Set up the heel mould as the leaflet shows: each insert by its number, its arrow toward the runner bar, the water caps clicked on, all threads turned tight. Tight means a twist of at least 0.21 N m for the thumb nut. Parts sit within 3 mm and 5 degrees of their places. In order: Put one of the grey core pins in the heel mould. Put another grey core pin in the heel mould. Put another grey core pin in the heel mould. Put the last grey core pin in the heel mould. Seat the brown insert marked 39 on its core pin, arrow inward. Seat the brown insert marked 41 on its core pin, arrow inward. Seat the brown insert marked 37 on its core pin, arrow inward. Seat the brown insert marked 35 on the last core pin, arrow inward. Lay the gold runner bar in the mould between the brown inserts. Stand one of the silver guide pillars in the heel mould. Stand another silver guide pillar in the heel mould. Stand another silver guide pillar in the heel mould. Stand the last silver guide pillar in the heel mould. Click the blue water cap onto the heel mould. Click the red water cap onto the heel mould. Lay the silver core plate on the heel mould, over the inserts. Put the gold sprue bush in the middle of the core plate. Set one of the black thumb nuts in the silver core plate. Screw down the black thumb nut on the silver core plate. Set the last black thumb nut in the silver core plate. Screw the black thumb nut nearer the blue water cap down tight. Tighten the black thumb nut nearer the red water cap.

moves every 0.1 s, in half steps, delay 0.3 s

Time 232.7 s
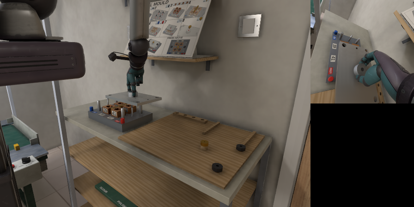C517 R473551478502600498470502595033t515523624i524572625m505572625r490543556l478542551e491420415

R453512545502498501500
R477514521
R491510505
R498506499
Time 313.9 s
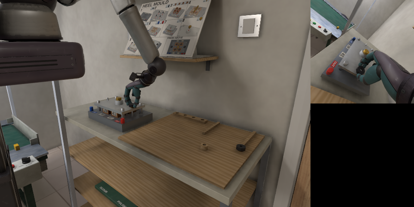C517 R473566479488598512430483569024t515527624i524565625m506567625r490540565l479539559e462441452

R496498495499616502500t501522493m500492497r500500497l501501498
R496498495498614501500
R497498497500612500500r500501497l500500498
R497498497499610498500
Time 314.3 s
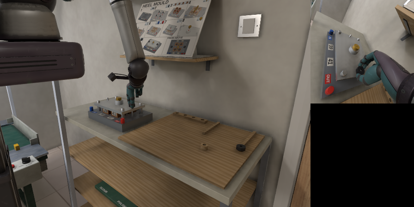C517 R473565480497598518483482597023t516527624i524564625m506565625r490540562l479540556e465434448

R497498497499606498500r500501497l500500498
R497498497499602498500
R499498496501598498500
R498498499501596498500r499501499l500501499e419500510
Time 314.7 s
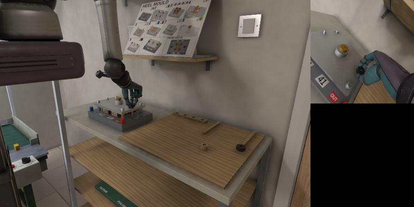C517 R473566480507599516543483589022t515527624i524563625m506565625r490540559l479540553e453432451

R498498499502598499500e489506503
R498498499500600500500e558512499
R499498498500606500500r500502499l500501499e590526500
R499498498498622501500
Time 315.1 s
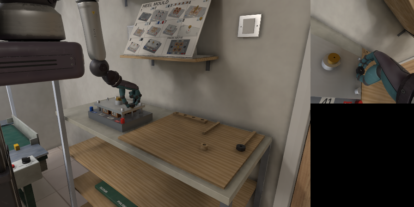C517 R473565480515598509583482553023t515527624i524563625m506565625r490541557l479540552e436432454

R499498498499634502500
R499498498497630503500
R498498499497612503500
R497498497499574502500t505522493m500491496
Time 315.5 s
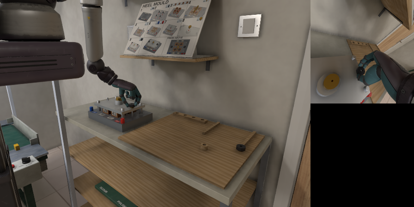C517 R473566480518598501598482498022t514527624i524563625m506566625r490543556l478542551e445435454

hold
R496498495500514500500
R497498497
hold
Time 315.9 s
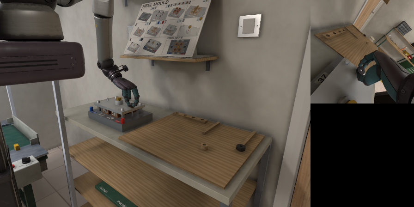C517 R473566480514598490578483440022t515527624i524563625m506566625r490543556l478542551e454444456

Rt501520494i498488496
Rt500510498i499494499m500496499
R499498496500498500500t500499500i500501500m500501500
R499498496500496500500t500497500i500502500m500502500
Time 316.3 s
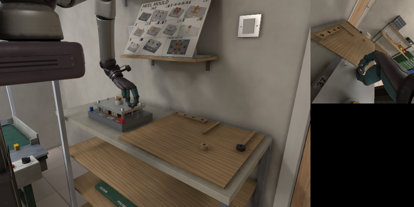C517 R473566480513598489574483435023t517527624i525564626m506566625r490543556l478542551e455445456

R499498496500492500500t500496500i500504500m500504500
R499498496500476500500t499493500i500509499m500507500r500498502l500499502
R499498496500452500500i499509499r500499504l500499503
R501498496500420500500t499497500i499505499m500503500r500498507l501498506
R500498494502394499500t499499500i499501500l501499503
R498498494502380499500r500500504
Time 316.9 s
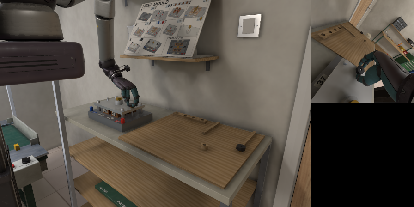C517 R472566480513598489577483438032t517523624i525570626m506571625r490543556l478542551e454445456

R498498492500378500500i500499500r500500502l500500502e441452492
R495498491500382500500i500499500r500500502e442462494
R497498490498388501500r500500502e457476496
R497498489498394501500r500500502l500500502e488484495
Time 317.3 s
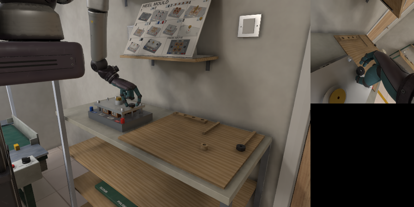C517 R473566480518598498597482483040t516520624i524575625m506574625r490541563l479540556e449437454

R498500488498398501500r500499501
R499500490501398502500r500499501
R500500492501398502500l501499501
R498498494501396504500
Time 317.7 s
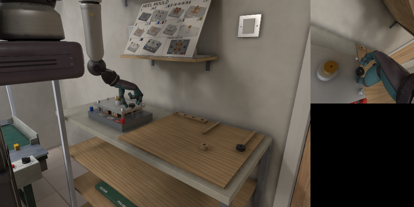C517 R473565480516598508588482545039t515519624i524574625m506574625r490541565l478540558e442432453

R501498496503394503500
R501498496503390503500
R503498495502388501500e605504452
R505498494502388501500e576508463
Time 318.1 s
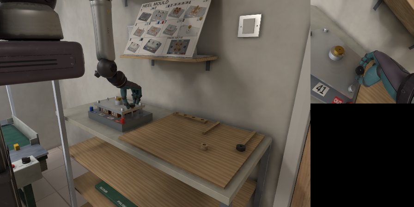C517 R473566479510599514550483585039t515519624i524574625m506574625r490540566l479539560e454432451

R507498494501394502500
R508500493500402500500e531518491
R507500494500428500500e516518499
R505500494500456500500e507512502
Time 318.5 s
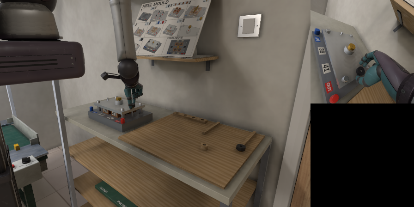C517 R472565480499598518493482598039t515519624i524574625m506574625r490540566l479539560e470432444

hold
hold
hold
R501498498
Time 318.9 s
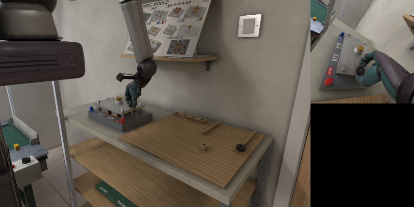C517 R473566479492598515451483585039t515519624i524574625m506574625r490540566l479539560e474434443

Rt500504500i500496500m500495500
R499498498500502500500
Rt500504500i500496500
R499498498500504500500t500504500i500496500m500495500
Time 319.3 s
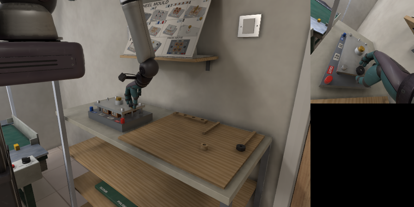C517 R473566479491598515448483584039t515519624i524574625m506574625r490540566l479539560e474435443

R499498496500504500500i500496500m500495500
R499498496500506500500t499503500i500496500m500501500
R499498496500514500500t499503500i500501500m500501500
R499498496500538500500t499500500i500499500m500498499
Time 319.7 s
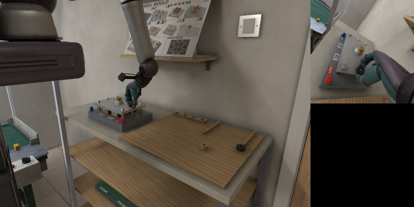C517 R473566479491598515450483585029t516524624i524569625m506568625r490540566l479539560e474435443

R497498497501562502500t501508498i499495499m500493498r500500499l500500499
R495498497501586502500t502515496i499491498m500490497r500500497l500500497e474490510
R494500495500598500500t503521493i498490497m499490496l501500497
R494500495499606498500t504522493i499490497r500500497e415496544
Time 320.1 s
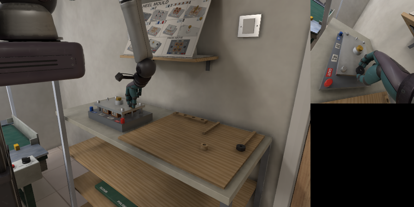C517 R473565479493598516460483590027t514525624i524568625m506568625r490540566l479539560e474434443

R494500495499610498500r500500497l501501497e390498552
R495498497499610498500m500491497
R495498497499608498500r500500497
R496498499499606498500r500500497l500500498
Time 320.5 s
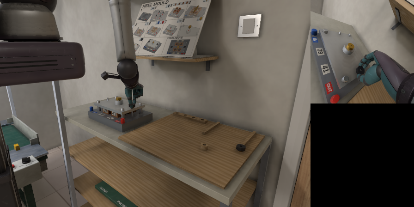C517 R473566479501598517512483598023t513527624i524565625m506565624r490540563l479539557e468432445

R496498499499602498500
R496498501501600498500r500501497l500500498e399502518
R496498501502598499500e453504510
R497498503502604499500e522514504
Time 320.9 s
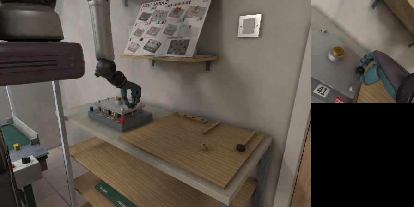C517 R473566479511599513565483574023t514527624i524565625m506565625r491540559l479540554e450432452

R497498505500618500500i498491497m500492497r499501499l500501499e557526504
R499498502498630501500
R499500502498636501500
R499500502499628502500r500502499l500501499
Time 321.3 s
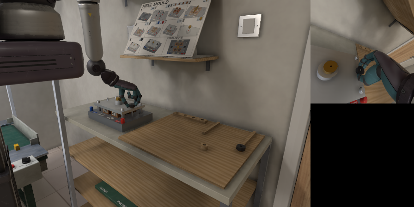C517 R473566480517598506594482529023t514527624i524565625m506565625r491541557l479540552e440432454

R499498502499612502500
R498498501499582502500
R498498501498550501500
hold
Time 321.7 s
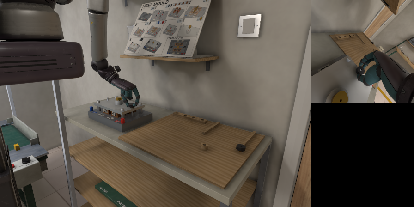C517 R473566480516598494590482459023t513527624i524565625m506565625r490542556l478541551e450440455

R499498498500508500500
hold
hold
Rt502514496i499493498m500494497
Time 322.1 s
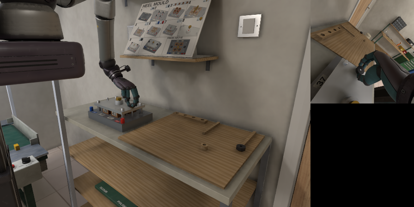C517 R472566480513598488575482436023t514528624i524566625m506565625r490543556l478542551e455445456

Rt501504499i500498499m500498499
Rt500499500i500501500m500501500
Rt500497500i500503500m500503500
Rt500495500i500505500m500506500
Rt500493500i499507500m500508500r500499502l500499501
Rt501495500i499504500m500506500r500498506l501498505
Rt501497501m500502501r500498505l500498504
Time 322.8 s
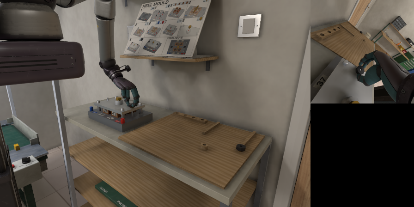C517 R472566480513598488574483436028t514525624i524569625m506568625r490543556l478542551e455445456

Rr500497505l501499506
Rr500498503
R499492496r500499503l501500504
R496470487500496500500l500500502
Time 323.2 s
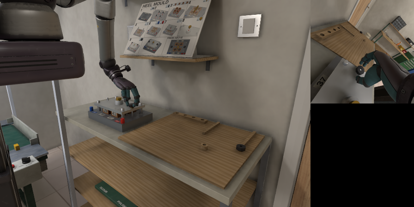C517 R472566480513598488574483436039t515520624i523574625m506574625r490541561l478540555e455445456

R493452471500492500500r500500502
R502454437500482500500r500501501
R519474404500474500500r500501501
R551494391500470500500r500501501e512444471
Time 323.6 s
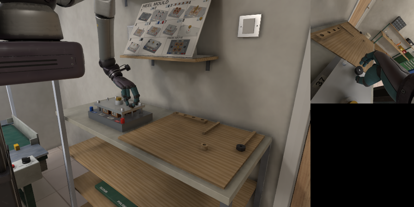C517 R472563479513598488575483436039t515519625i523574625m506574626r490539564l479539559e455444455

R579504393500472500500e521458473
R603508404500476500500
R614510414500478500500
R620512420500478500500
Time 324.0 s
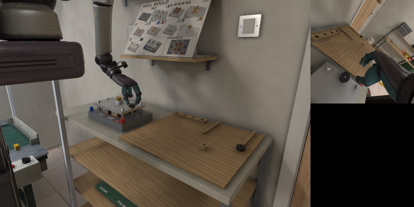C517 R477560466515598491583483447039t515519625i523574625m506574626r490540566l479539559e456434451

R624512425500480500500
R625512429500480500500
R627512431500480500500
R626512431500480500500
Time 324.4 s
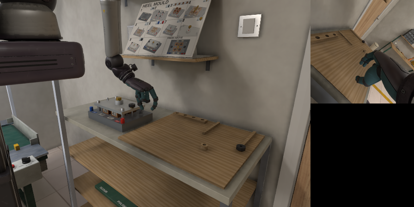C517 R495562453516599493589483458039t515519625i523574625m506574626r490540566l479539559e462430447

R627512431499482498500
R626514431499482498500
R627514431502482499500
R627512431502480499500
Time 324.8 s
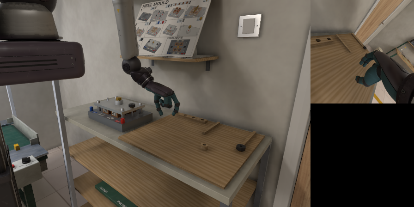C517 R516564443516599494593483468039t515519625i523574625m506574626r490540566l479539559e471430443

R627512431502480499500
R627512431500480500500
R627512431499482498500
R627512431499482498500
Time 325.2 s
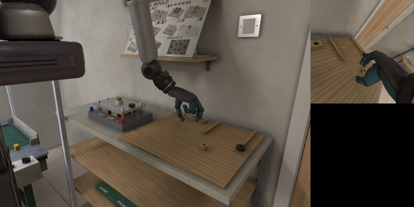C517 R537566432517599496596483478039t515519625i523574625m506574626r490540566l479539559e482434437

R627514431501482498500
R626514433502482499500
R617520436502482499500
R586532453500486500500
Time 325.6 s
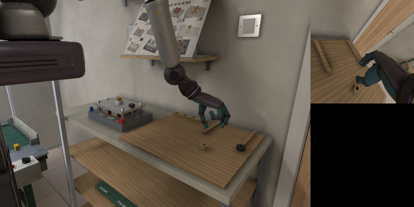C517 R558569422517598497598483489039t515519625i523574625m506574626r490540566l479539559e495438427

R552542470
R521536487
R507520496
hold
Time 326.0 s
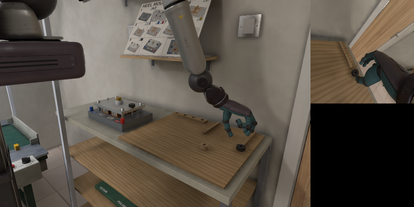C517 R576573413517599499599483498039t515519625i523574625m506574626r490540566l479539559e506444413

hold
R498502499t500499500i500501501m500501500
R498520501502500499500
R498540501
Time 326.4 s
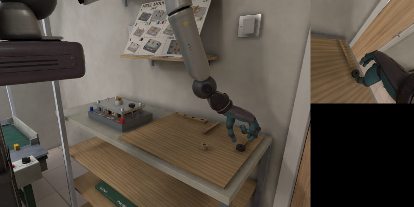C517 R578576412517599499599483498039t515519625i523574625m506574626r490540566l479539559e509448411

R498548499
R498542499
R498526499
hold
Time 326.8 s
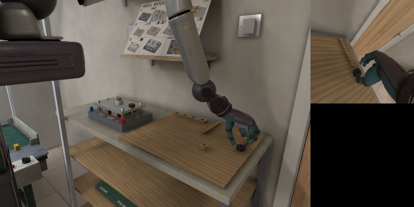C517 R578580413517599500599483498041t515519625i523575626m506575626r490540566l479539559e510451411

hold
hold
Rt500506500i500493500m500494500
R498502499
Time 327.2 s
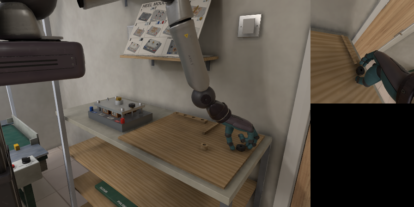C517 R578584413517598500598483498041t515518625i523575626m506575626r490540566l479539559e511456411

Ri500493500m500494500
Rt500505500i500493500m500494500
Rt500505500i500493500m500494500
Ri500493499m500494499
Rt500505499i500496499m500497499
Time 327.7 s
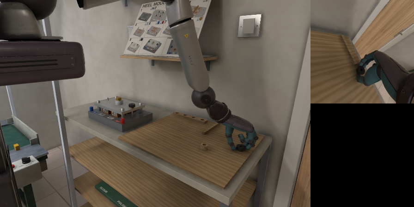C517 R578585413517599500599483498030t515523625i523568626m506569626r490540566l479539559e511456411

Rt501514496i499493497m500495497r500500498l500500499
Rt502522493i498490496m499491496r500500497l501500497
Rt502524493i498489496
Ri498488496m499490496r500500497
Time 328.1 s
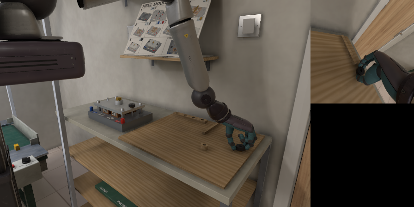C517 R578584413517599500598483498026t515523625i524564626m507565626r490540566l479539559e511456411

Rr500500497l500500498
Rl500500498
Rr500500497l500500498
Rr500500497l500501498
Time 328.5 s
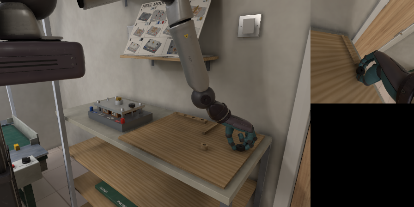C517 R578585413517599500598483498023t515526624i524564625m506564625r490540562l479540556e511456411

hold
Rr500501498l500501498
R499496498
R499484498e501488498
R499468498r499501499l500501499e501472498
R500448500e499452498
R498442501e498446501
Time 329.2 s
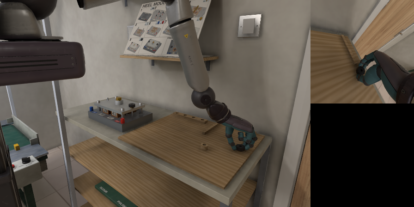C517 R578585413517599500599483498023t515525624i524564625m506564625r491541558l478541552e511456411

R498442501r500501499e498446501
R498448499e499452502
R499452498e501456502
R499448498e501452502
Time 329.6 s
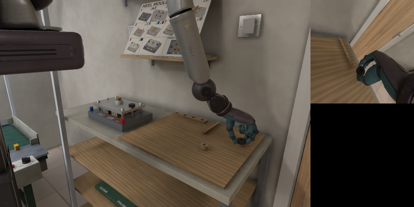C517 R578577413517598500598483498023t514525624i524564625m506564625r490541557l478542551e511450410

R499446498e500448500
R498448499e500452500
R498452499e500456500
R498456499e501460502
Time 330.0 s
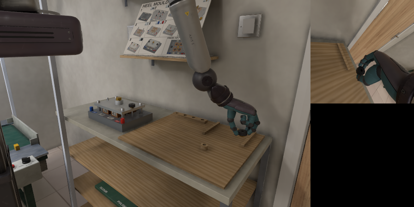C517 R578569413517598500598483498023t514525624i524564625m506564625r490542556l478542551e511442410

R500462500e502466501
Re502478501
hold
R498496499
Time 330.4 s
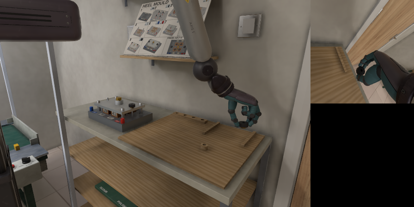C517 R578561412517598500598483498023t514525624i524564625m506564625r490542556l478542551e511434410

hold
hold
R486476508499492498500
R468460520500484500500
R437460542500470500500
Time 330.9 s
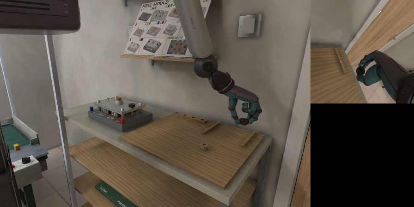C517 R578560413517599500598483498023t514525624i524564625m506564625r490542556l478542551e511431410

R411476560500458500500
R393490574500448500500
R386496580502444501500t503523493m500491497r500501499
R381500584502442501500
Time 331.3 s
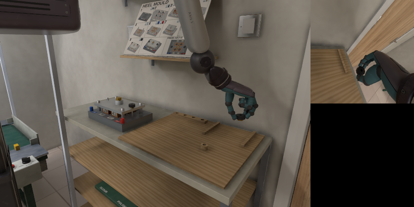C517 R574555415518598501598482505023t514525624i524564625m506564625r490542556l478542551e510425409

R380500582502440501500
R380500582501440502500
R382500581501440502500
R383500583501442502500
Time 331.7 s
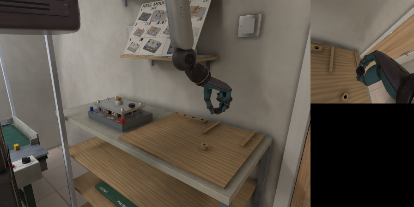C517 R556554428516598506593483534023t515526624i524564625m506564625r490543556l478542551e510421409

R381500584501442502500
R383498583501442502500
R382498581501442502500
R382500581501442502500
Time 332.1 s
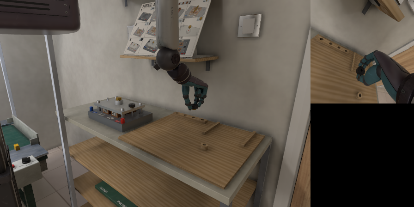C517 R537554441513599511577483562023t515526624i524564625m506564625r490543556l478542551e508421412

R382500581500442500500
R382500581500442500500
R382498581500442500500
R382498581501442502500
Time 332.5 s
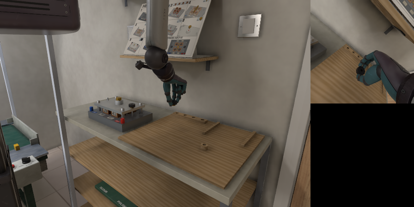C517 R518554454508599514553484583023t515526624i524564625m506564625r490543556l478542551e505420418

R384498581501440502500
R384500581500440500500
R385500582500442500500
R385498582498442501500
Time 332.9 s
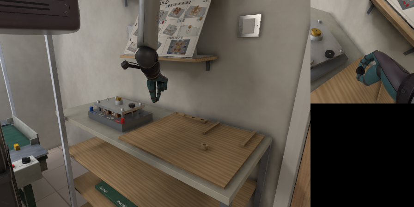C517 R498555468504599515524484596023t515526624i524564625m506564625r490543556l478542551e500421425

R385498582498442501500
R384498581500442500500
R384498581500442500500
R384498581500442500500e466524539
